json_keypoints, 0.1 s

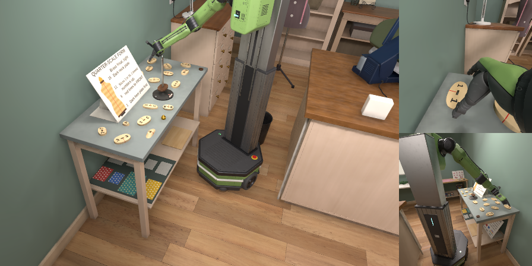R 198 -690 831, 10 -53 -84, -93 -35 10, 71, tips 15 -12 123, 15 104 124, 6 43 74, -10 40 66. Base. Camera 1427 982 1811, -56 -52 -64, -72 69 6
{"arm": {"points": [185.8, -626.1, 932.2, 240.6, -674.3, 826.7, 156.2, -705.6, 836.0], "thumb": [15.0, -12.0, 123.1], "index": [14.8, 103.8, 124.3], "middle": [6.0, 43.3, 73.9], "ring": [-10.0, 40.4, 66.1]}, "base": [0.0, 0.0, 0.000]}

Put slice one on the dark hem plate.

{"arm": {"points": [185.7, -630.5, 928.4, 240.9, -677.7, 822.7, 156.3, -709.1, 831.4], "thumb": [15.0, -12.3, 123.2], "index": [14.7, 105.4, 124.5], "middle": [6.0, 43.3, 74.0], "ring": [-10.0, 40.5, 65.6]}}
